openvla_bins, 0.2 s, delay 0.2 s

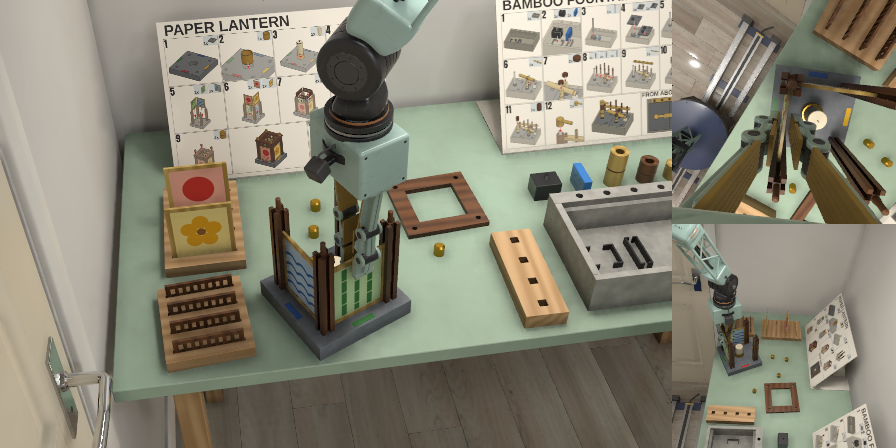R 31 49 1262, 1 75 66, -57 -54 62, 17. Base. Camera 1019, -1 -75 -66

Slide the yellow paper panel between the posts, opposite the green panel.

127 114 115 128 129 129 25 128 128 128
